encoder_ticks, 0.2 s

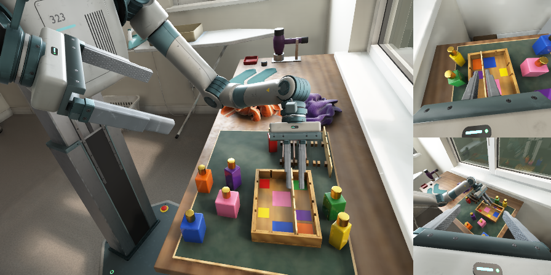R joints 46 57 -22 141 -90 73 28, 475 -162 459, 36 71 -60, 74 -61 -28, 128. L joints 28 14 -20 90 -128 84 -45, 659 73 104, 22 -60 -77, -94 -34 0, 20. Torso joints 811. Camera 775 -442 636, -49 67 -56, 85 50 -15
2568,2701,1803,3654,1023,2876,2371,128,2364,2210,1819,3073,596,2998,1531,20,811

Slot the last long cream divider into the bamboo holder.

2569,2701,1803,3654,1023,2876,2371,128,2355,2208,1841,3150,531,3029,1658,20,811
